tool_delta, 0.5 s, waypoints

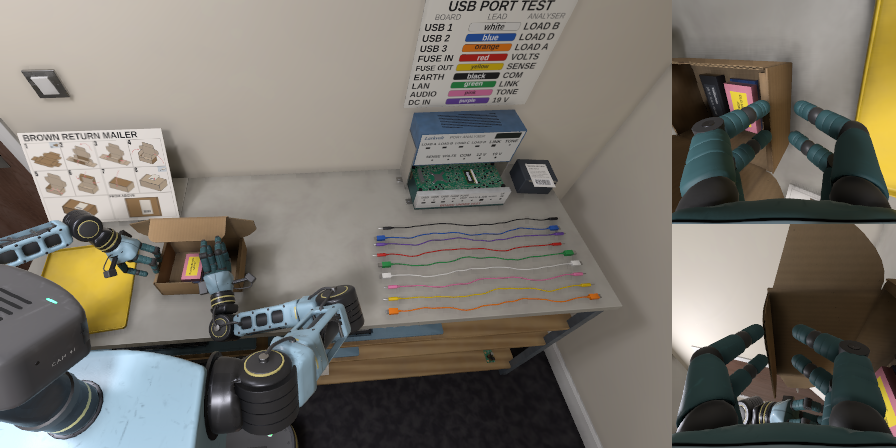R -305 822 533, -27 -26 93, -2 96 27, 28, tips 18 -28 130, 19 16 128, -19 16 128, -19 -26 129. L -507 921 522, 38 93 3, -92 38 -5, 23, tips 19 17 128, 19 -22 129, -19 -22 129, -19 13 127. Base. Camera 1849, 2 80 60, 100 -3 0

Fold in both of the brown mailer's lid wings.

R615496498439494524516t500498501i500514503m500513503r500497503 L485493427502494559521t500512503i500491503m500492503r500517504 B501501500
